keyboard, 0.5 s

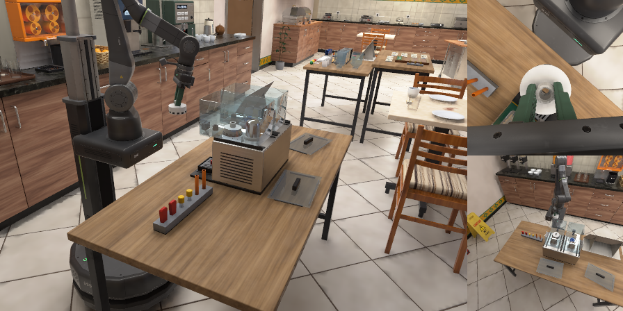R -213 401 1377, -22 97 -8, -34 0 94, 22. Base. Camera 714, 2 42 91, 100 -4 0

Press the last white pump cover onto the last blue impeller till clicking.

> d52 r92 w22 e8 x22
